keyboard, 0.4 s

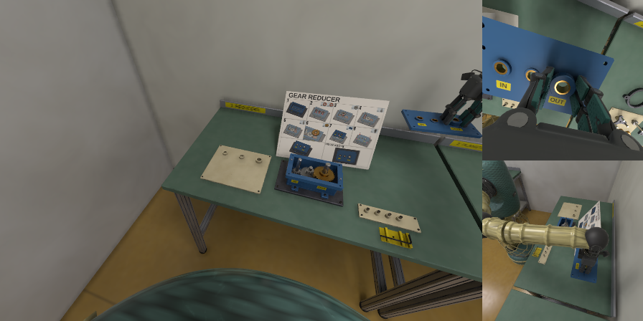R 784 407 609, 1 100 0, 96 -1 -29, 42. Base. Camera 664, 0 72 70, 100 0 0

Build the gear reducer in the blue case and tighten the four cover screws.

> a79 f11 s40 x10
